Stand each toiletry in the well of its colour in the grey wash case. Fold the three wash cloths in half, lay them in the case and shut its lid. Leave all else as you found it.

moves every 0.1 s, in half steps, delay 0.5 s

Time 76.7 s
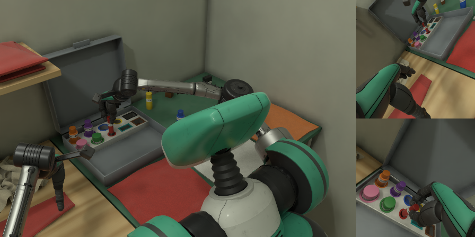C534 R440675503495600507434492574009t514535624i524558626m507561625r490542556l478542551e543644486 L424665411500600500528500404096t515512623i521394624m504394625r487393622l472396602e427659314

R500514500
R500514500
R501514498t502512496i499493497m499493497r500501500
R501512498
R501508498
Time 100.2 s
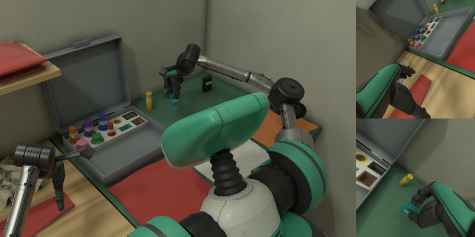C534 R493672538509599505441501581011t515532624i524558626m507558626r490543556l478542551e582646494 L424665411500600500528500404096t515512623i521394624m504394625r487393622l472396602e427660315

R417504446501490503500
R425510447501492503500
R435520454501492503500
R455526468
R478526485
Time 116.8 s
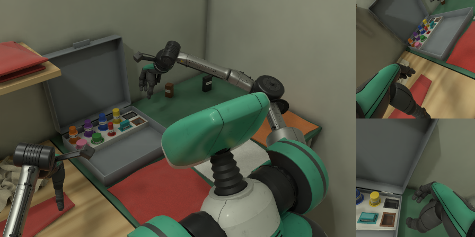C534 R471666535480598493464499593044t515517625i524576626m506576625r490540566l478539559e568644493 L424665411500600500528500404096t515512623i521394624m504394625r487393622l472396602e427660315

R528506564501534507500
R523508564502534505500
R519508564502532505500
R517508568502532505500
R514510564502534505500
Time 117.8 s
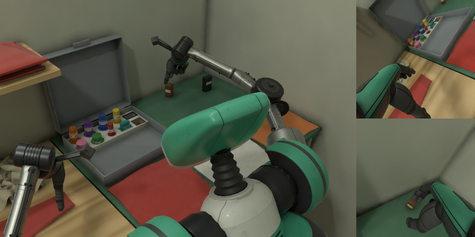C534 R489669569467594508523500597044t515517625i524576626m506576625r490540566l478539559e568646494 L424665411500600500528500404096t515512623i521394624m504394625r487393622l472396602e427660315

R499518506
hold
hold
hold
R500506500
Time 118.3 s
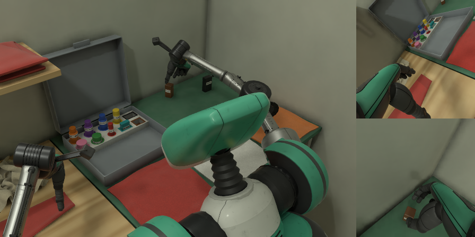C534 R490675580467593515540499592044t515517625i524576626m506576625r490540566l478539559e559649493 L424665411500600500528500404096t515512623i521394624m504394625r487393622l472396602e427660315

R500514500
R500526500500502500500
R500534500
R500530500
R500520500
R502508501
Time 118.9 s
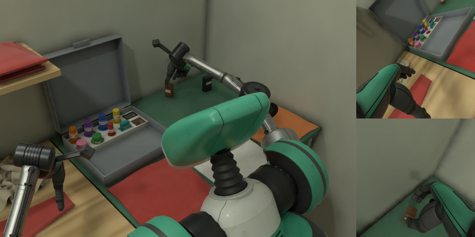C534 R490677581466593515540499592044t515517625i524576626m506576625r490540566l478539559e559650493 L424665411500600500528500404096t515512623i521394624m504394625r487393622l472396602e427660315

hold
hold
hold
Rt500507500i500494500m500495500
hold
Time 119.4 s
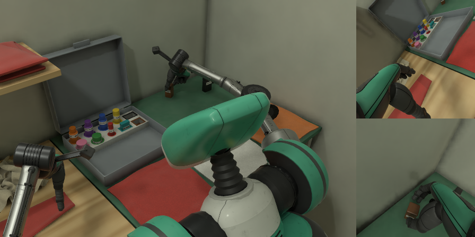C534 R490684581466593516541499591044t515517625i524576626m506576625r490540566l478539559e560653494 L424665411500600500528500404096t515512623i521394624m504394625r487393622l472396602e427660315

Rt500507500i500494500m500495500
Rt500505500i500494500m500495500
Rt500505500i500494500m500495500
Rt500505500i500494500m500495500
Rt500500499i500498500m500495500
Rt500503499i500497499m500499500
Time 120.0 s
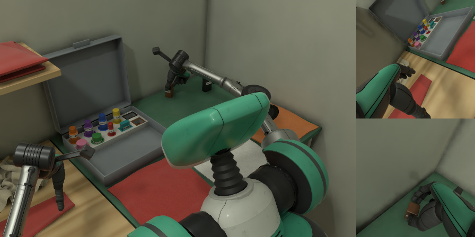C534 R490685581466593516541499591033t515523625i524571626m506572625r490540566l478539559e560653494 L424665411500600500528500404096t515512623i521394624m504394625r487393622l472396602e427660315

Rt501509498i499495499m500498499r500501499
Rt502516497i499493498m500496498r500500497l501500497
Rt502518495i499492497m500494497
Ri499491497r500500497
Rm500493498r500500497l501501498
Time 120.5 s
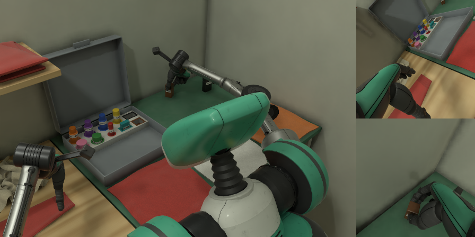C534 R490685581466593516541499591025t515525625i524566626m506566626r490540566l478539559e560653494 L424665411500600500528500404096t515512623i521394624m504394625r487393622l472396602e427660315

Rt501515496i498490498l501501498
Rr500500497l500500498
Rm499493497l500500498
Rt502516496r500501497l500500498
R500494500
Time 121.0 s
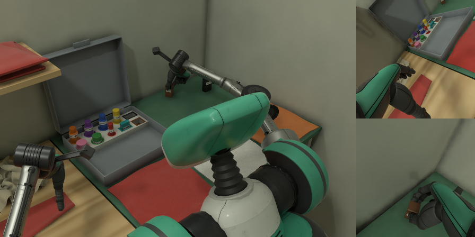C534 R490685581466593516541499591023t515528624i524565625m507566625r490540563l479539556e560653494 L424665411500600500528500404096t515512623i521394624m504394625r487393622l472396602e427660315

R500484500r500501498l500501498
R500466496
R501444494
R501438485500494500500m500494498r500501499l500501499
R500448471500484500500
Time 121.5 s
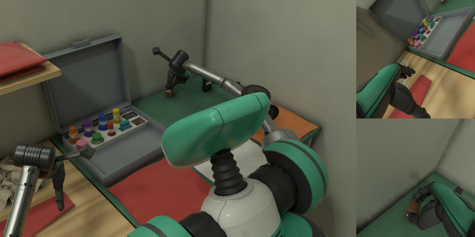C534 R490685581466593516541499591023t514527625i524565626m506566625r490540559l479540553e560653494 L424665411500600500528500404096t515512623i521394624m504394625r487393622l472396602e427660315

R502468459500474500500
R502482448500468500500i499491497r500501499
R500488443500464500500
R499490440500464500500
R496492438500464500500
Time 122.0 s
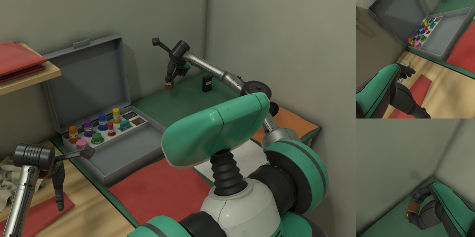C534 R490674579466593515538499592023t514527625i523565626m506566625r490541557l478542551e559649493 L424665411500600500528500404096t515512623i521394624m504394625r487393622l472396602e427660315

R491494438499464502500e545498499
R486494440497462501500e531502499
R481494442498462499500e521500499
R474498443498464499500e512502499
R466496444500466500500e502504501
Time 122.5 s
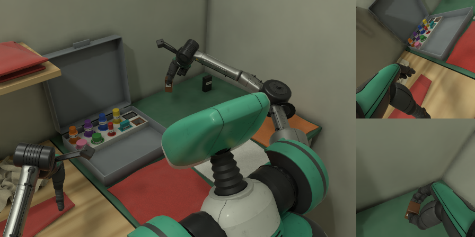C534 R490670564464593505510499599023t514527625i524565626m506566625r490542556l478542551e575649495 L424665411500600500528500404096t515512623i521394624m504394625r487393622l472396602e427660315

R460498444500464500500e492508503
R455500446500464500500e486506502
R454498452499464502500e481504502
R458498454499464502500e479502501
R456504453500468500500
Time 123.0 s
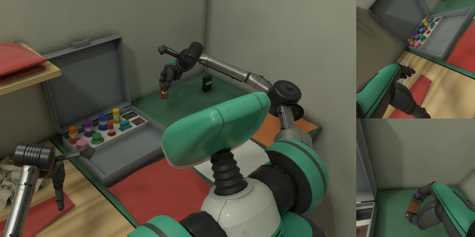C534 R484669549464593492478499597023t514527625i524565626m506566625r490542556l478542551e582649494 L424665411500600500528500404096t515512623i521394624m504394625r487393622l472396602e427659314

R448502447503474504500
R449514445505480504500
R456526453506484507500
R469532468504490506500
R485530484
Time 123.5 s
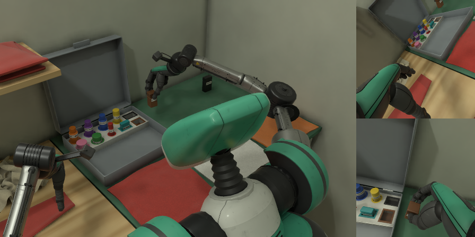C534 R473669535469593481448499585023t514527625i524565626m506566625r490542556l478542551e579651495 L424665411500600500528500404096t515512623i521394624m504394625r487393622l472396602e427660315

R495518496
R500508500
hold
hold
hold
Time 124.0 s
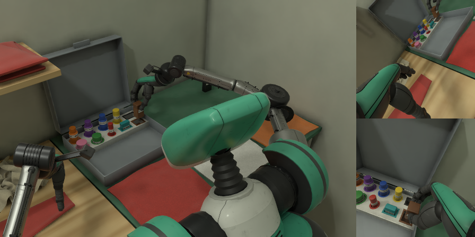C534 R462675524468593480436494577023t514527625i524565626m506566625r490542556l478542551e574653495 L424665411500600500528500404096t515512623i521394624m504394625r487393622l472396602e427660315

R500502500496502498500
R499506502493502497500
R497508501493502497500
R497506501
R500506500
R502506501
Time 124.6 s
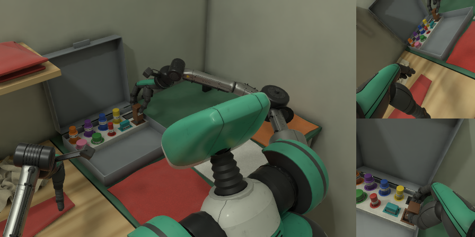C534 R462677524468593480436494577023t514527625i524565626m506566625r490542556l478542551e574654496 L424665411500600500528500404096t515512623i521394624m504394625r487393622l472396602e427660315

R502510501
R500512500
R501514498
R501516498
R500514500
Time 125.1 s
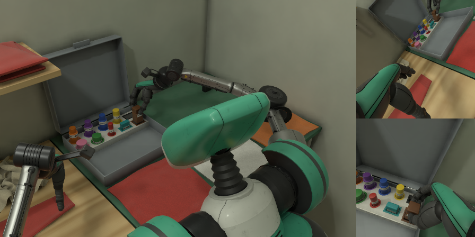C534 R461679524469592477437499578023t514527625i524565626m506566625r490542556l478542551e573654496 L424665411500600500528500404096t515512623i521394624m504394625r487393622l472396602e427660315

R500512500
R500508500
hold
hold
hold
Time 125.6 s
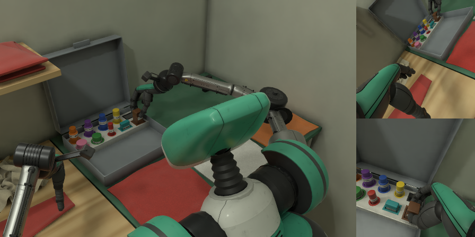C534 R462683524469592477437499578023t514527625i524565626m506566625r490542556l478542551e573656496 L424665411500600500528500404096t515512623i521394624m504394625r487393622l472396602e427660315

Rt502508498i500496499m500497499
R501500498t499500500i500499500m500499500
Rt500499500i500501500m500501500
Rt500499500i500502500m500502500
Rt500499500i500503500m500503500
Rt500498500i500503500m500503500
Rt500494500i500506500m500506500r500500503l500499503
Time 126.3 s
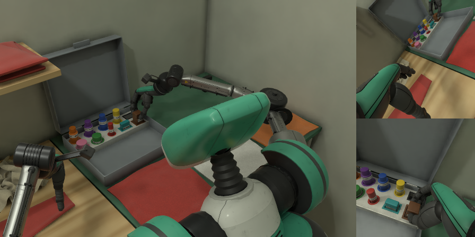C534 R461684524469592477437499578023t515527625i524565626m506566625r490542556l478542551e574657496 L424665411500600500528500404096t515512623i521394624m504394625r487393622l472396602e427660315

Rt500495500m500504500r500499504
Rt501497500r500498507l501498506
Rl500499503
Rr500500504l500500503
Rr500500502l500500502
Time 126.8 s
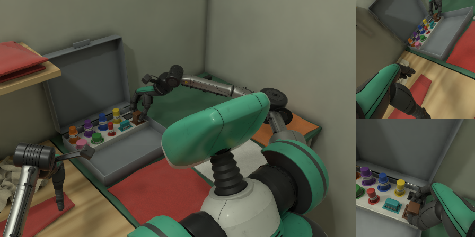C534 R462684524469592477437499578029t514524625i524568626m506569625r490542556l478542551e574657496 L424665411500600500528500404096t515512623i521394624m504394625r487393622l472396602e427660315

Rr500500502
Rl501499502
Rr500500502
hold
hold
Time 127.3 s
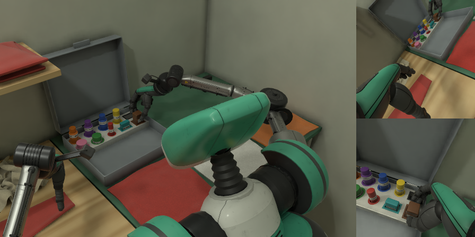C534 R462684524469592477437499578038t515520625i524573626m506573625r490541564l478540557e574657496 L424665411500600500528500404096t515512623i521394624m504394625r487393622l472396602e427660315

R502488501
R502476501
R505454504
R511442510501500498500
R528450524506502492500
R547468542514504484500e511472496
R560484557516506481500
R565490564516506481500
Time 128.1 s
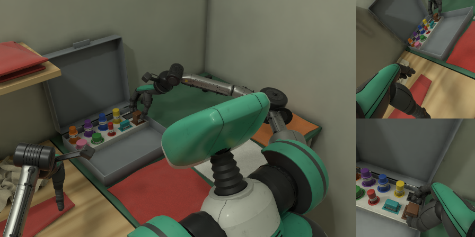C534 R462682524469592477437498578038t515520625i524573626m506573625r490541566l479539559e573656496 L424665411500600500528500404096t515512623i521394624m504394625r487393622l472396602e427660315

R569496565516506479500
R570494564516506479500
R570494564516506479500
R569494565516504479500
R569494565516506479500
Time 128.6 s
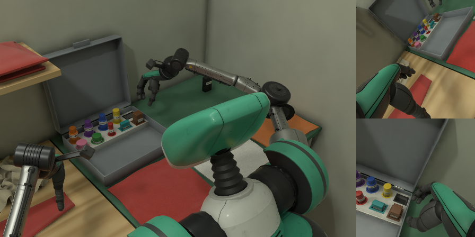C534 R471672533477596485439498579038t515520625i524573626m506573625r490541566l479539559e575650495 L424665411500600500528500404096t515512623i521394624m504394625r487393622l472396602e427660315

R569494565516506479500
R567494565516506479500
R567494565516506481500
R568494563516506479500
R570496564517506477500e509490495
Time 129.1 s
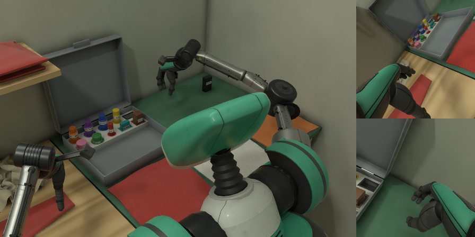C534 R489671550495600499442498582038t515520625i524573626m506573625r490541566l479539559e579648495 L424665411500600500528500404096t515512623i521394624m504394625r487393622l472396602e427660315

R569496565516506479500
R567496565518506480500
R561500559518506480500
R553506556516506481500
R541518554510504487500
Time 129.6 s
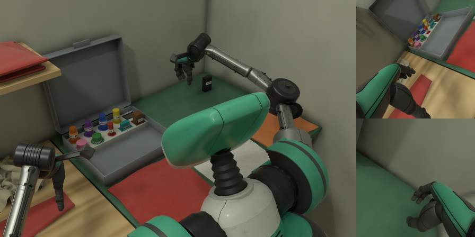C534 R508669568514598513446496584038t515520625i524573626m506573625r490541566l479539559e581647494 L424665411500600500528500404096t515512623i521394624m504394625r487393622l472396602e427660315

R531530552
R518530537
R509522522
R502510510
hold
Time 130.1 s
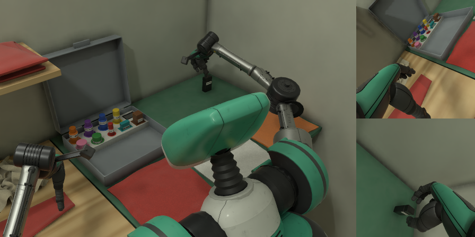C534 R525669584532591525450494586038t515520625i524573626m506573625r490541566l479539559e581646494 L424665411500600500528500404096t515512623i521394624m504394625r487393622l472396602e427660315

hold
hold
R500506500
R500514500
R500524500
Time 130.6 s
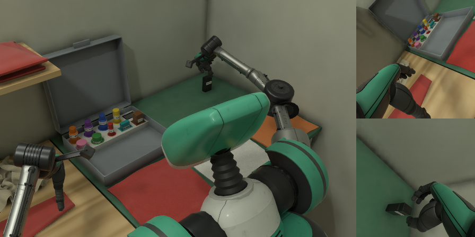C534 R530675593534590527451493587038t515520625i524573626m506573625r490541566l479539559e577649495 L424665411500600500528500404096t515512623i521394624m504394625r487393622l472396602e427660315

R500532500
R501528498
R501520498499500502500
hold
R500502500
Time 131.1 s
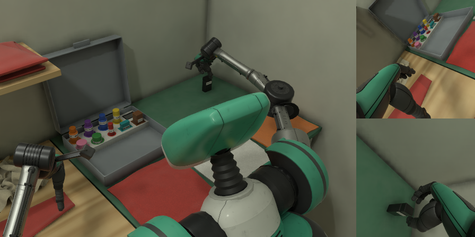C534 R529677593534590527450493587038t515520625i524573626m506573625r490541566l479539559e578649495 L424665411500600500528500404096t515512623i521394624m504394625r487393622l472396602e427660315

hold
hold
Rt500506500i500493500m500495500
hold
Rt500506500i500493500m500495500
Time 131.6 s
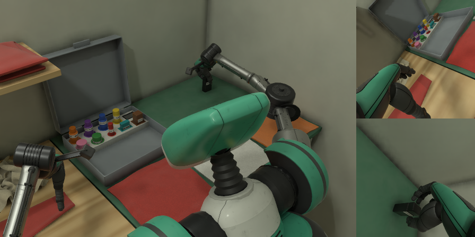C534 R529683593534590527450493587038t515520625i524573626m506573625r490541566l479539559e579652495 L424665411500600500528500404096t515512623i521394624m504394625r487393622l472396602e427660315

Rt500506500i500493500m500495500
Rt500505500i500493500m500495500
Rt500505500i499493500m500495500
Rt500502499i499497499m500499499
Rt500508498i499496499m500498499r500500499
Rt501513496i499494498m500496498r500500497l500500498
Rt501517495i499492497m500494498
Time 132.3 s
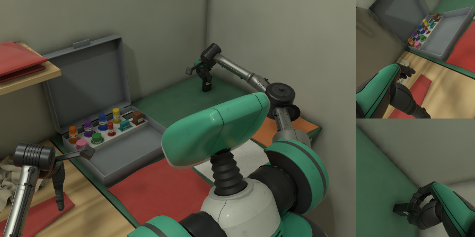C534 R529683593534590527450493587024t515527625i524565626m506567625r490541566l479539559e579652495 L424665411500600500528500404096t515512623i521394624m504394625r487393622l472396602e427660315

Rm499493498r500500497l501500497
Ri499491497r500500497
Rl501501498
Rr499500497l500500498
hold
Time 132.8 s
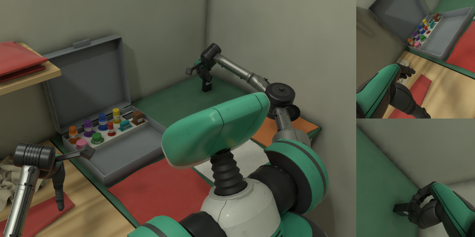C534 R529683593534590527450493587018t515529625i524561626m506564625r490541565l479539559e579652495 L424665411500600500528500404096t515512623i521394624m504394625r487393622l472396602e427660315

R501494498t502515496i498491497m500493497r500500497l500500498
R499486497
R496468494
R493450490r500501498l500501498
R482444476
R464450459
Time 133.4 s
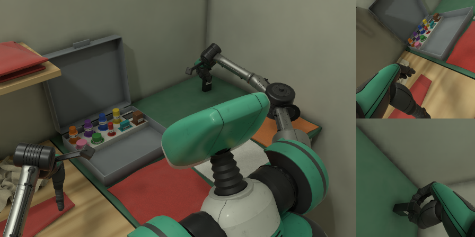C534 R529683593534590527450493587017t515530624i525561626m506564625r490540560l479539554e579652495 L424665411500600500528500404096t515512623i521394624m504394625r487393622l472396602e427660315

R449464445m500494498r499501499l500501499
R440476439
R439484436
R438484435r500502499
R438484435
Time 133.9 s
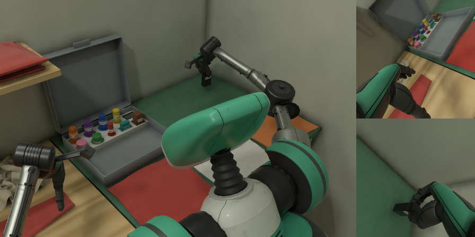C534 R528674591534590527450493587017t515530624i524561626m506564625r490541557l479541552e578648495 L424665411500600500528500404096t515512623i521394624m504394625r487393622l472396602e427660315

R438484435
R439486438
R439486438e465480495
R437488437
R435488436500498500500
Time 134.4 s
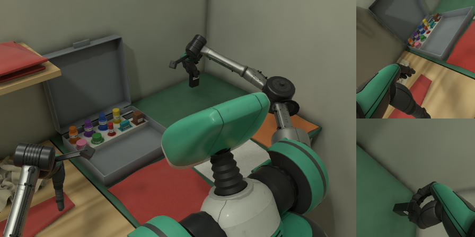C534 R513668575534590527450492587017t515530624i524561626m507564625r490542556l478542551e577645494 L424665411500600500528500404096t515512623i521394624m504394625r487393622l472396602e427660315

R436492439500496500500
R436494439501496498500
R434496438501496498500
R433496440501494498500
R433498440502494501500
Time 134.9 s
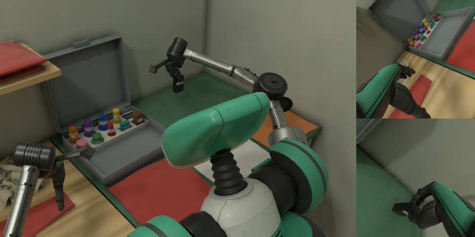C534 R496664559534590527451492587017t515530624i524561626m507563625r490543556l478542551e569641493 L424665411500600500528500404096t515512623i521394624m504394625r487393622l472396602e427660315

R433498440502494501500
R433498440
R433498440501496498500
R433500455503494499500
R429502482
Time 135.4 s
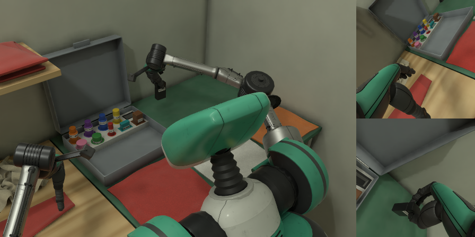C534 R479663544534590529447492585017t515530624i524561626m507563625r490543556l478542551e558639490 L424665411500600500528500404096t515512623i521394624m504394625r487393622l472396602e427660315

R437512508
R456530519
R475536519
R492530512
R498518504
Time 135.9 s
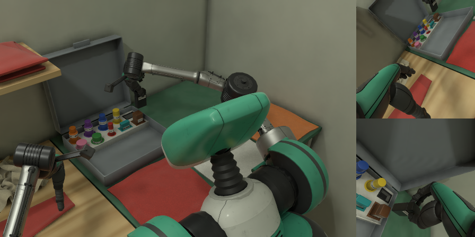C534 R461663529532589532443491582017t515530624i524561626m507563625r490543556l478542551e543637484 L424665411500600500528500404096t515512623i521394624m504394625r487393622l472396602e427660315

R502508501
hold
hold
hold
R502502501498496499500
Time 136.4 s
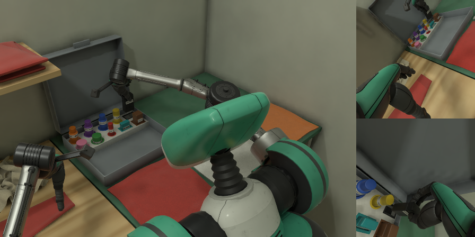C534 R451669532532589533443491582017t515530624i524561626m507563625r490543556l478542551e532641478 L424665411500600500528500404096t515512623i521394624m504394625r487393622l472396602e427660315

R503506504496494498500
R502512505496494498500
R501516503
R502516501
R502512501t503516496
R502508501
